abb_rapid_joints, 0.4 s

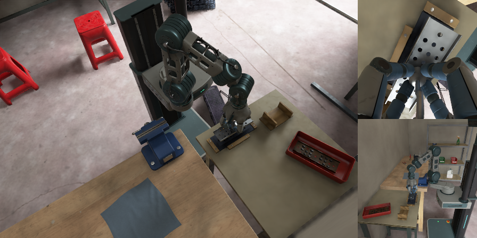R joints 22 -47 -6 133 0 53 -132, 447 52 958, 0 0 -100, -92 38 0, 22, tips 0 -20 156, 20 0 157, 0 21 157, -20 0 157. Torso joints 589. Base. Camera 777 -375 1874, -47 24 -85, 58 81 -10
MoveAbsJ [21.6,-47.0,-5.7,133.2,-0.4,52.6,-131.8], vmax, fine, tool0;
g_MoveTo 21.8;
Set_thumb [0.0,-19.7,156.4];
Set_index [20.3,0.0,156.9];
Set_middle [0.0,21.1,157.2];
Set_ring [-20.5,0.0,156.7];
Set_torso [589.2];
Set_base [0.0,0.0,0.0];

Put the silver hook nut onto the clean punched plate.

MoveAbsJ [15.0,-37.6,-8.6,136.3,-0.1,52.2,-83.6], vmax, fine, tool0;
g_MoveTo 7.2;
Set_thumb [0.0,-5.8,149.4];
Set_index [-2.7,1.0,143.9];
Set_middle [0.0,-3.9,143.2];
Set_ring [2.3,0.0,143.8];
